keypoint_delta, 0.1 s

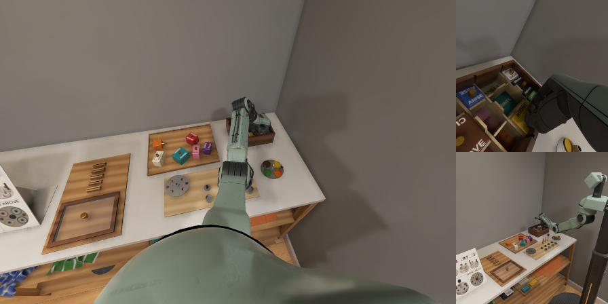R 165 709 705, 0 100 1, 91 0 41, 0, tips 20 43 148, 22 70 150, 8 52 83, -13 43 77. Base. Head -19 52. Camera 785, 0 78 62, 100 0 0

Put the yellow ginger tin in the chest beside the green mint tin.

R500496500t500499500i500501500m500500500r500501498 B500500500
